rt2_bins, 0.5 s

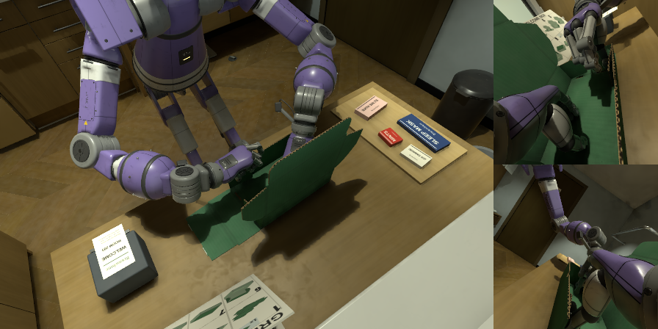R 447 -42 66, -2 56 -83, 4 83 55, 33, tips 16 13 110, 15 80 110, 7 43 74, -10 40 66. L 515 41 17, 0 0 -100, -57 82 0, 42, tips 15 -18 124, 21 -75 125, 5 -75 125, -13 -75 121. Base. Camera 874 -296 722, -53 29 -79, 58 81 -9

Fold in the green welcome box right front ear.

0 157 96 137 128 127 95 166 128 128 128 128 128 128 128 128 128 128 128 128 128 128 128 128 128 128 155 128 128 128 128 130 128 127 128 128 128 128 128 128 128 128
